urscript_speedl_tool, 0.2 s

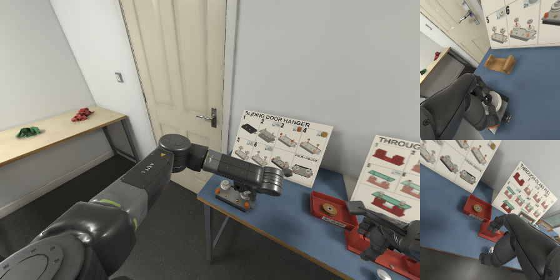R 405 442 173, -1 100 0, 68 0 74, 56, tips 15 11 124, 24 82 125, 6 82 125, -10 40 66, -21 39 59. L 149 536 400, 1 100 1, 41 0 -91, 16, tips 17 -25 106, 17 -68 107, 7 -44 72, -10 -41 63, -22 -40 57. Base. Camera 577, -1 54 84, 100 1 0

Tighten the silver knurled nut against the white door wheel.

speedl(in_tool([0.000, 0.000, 0.000, 0.00, 0.00, 0.00]), a=5) # right
rq_move(106) # right
set_thumb([0.000, 0.000, 0.000]) # right
set_index([0.000, 0.000, 0.000]) # right
set_middle([0.000, 0.000, 0.000]) # right
set_ring([0.000, 0.000, 0.000]) # right
set_little([0.000, 0.000, 0.000]) # right
speedl(in_tool([0.001, 0.005, 0.000, -0.01, 0.00, -2.04]), a=5) # left
rq_move(213) # left
set_thumb([0.000, 0.000, 0.000]) # left
set_index([0.000, 0.000, 0.000]) # left
set_middle([0.000, 0.000, 0.000]) # left
set_ring([0.000, 0.000, 0.006]) # left
set_little([0.003, 0.003, 0.008]) # left
set_base([0.000, 0.000, 0.00])
